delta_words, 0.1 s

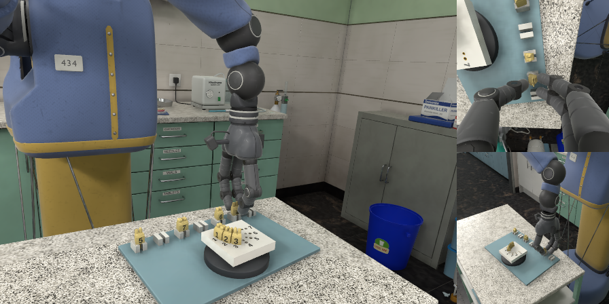R 42 295 653, 2 100 -3, -43 3 90, 14, tips 0 -19 176, 15 18 178, -15 17 178. Base. Camera 1201, 2 27 96, 100 -6 0

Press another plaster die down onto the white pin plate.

R down 1 ccw 1 close 7t500504500i500495500m500496500 B500500500
